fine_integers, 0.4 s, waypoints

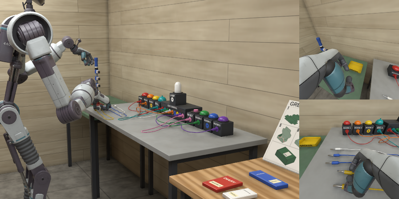R 560 195 2, 1 49 -87, 94 -30 -16, 9, tips 24 37 133, 26 79 135, 9 54 93. L 595 500 301, 30 -36 -88, -76 -64 0, 10, tips 24 -37 133, 26 -80 135, 9 -54 93. Base. Camera -360 -2345 553, 45 87 -17, 89 -46 -1
55987,19482,229,-22094,-15439,-4135,927,2442,3692,13284,2630,7927,13498,879,5391,9322,59455,50015,30118,26003,-12085,6444,984,2415,-3679,13340,2597,-7984,13509,868,-5420,9281,0,0,0

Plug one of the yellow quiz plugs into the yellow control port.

55991,19482,-271,-22110,-15437,-4153,588,2390,4008,13367,2646,7574,13548,880,5393,9333,59479,50042,30126,26012,-12072,6437,974,2410,-3614,13338,2593,-8038,13542,797,-5473,9248,13,3,-2
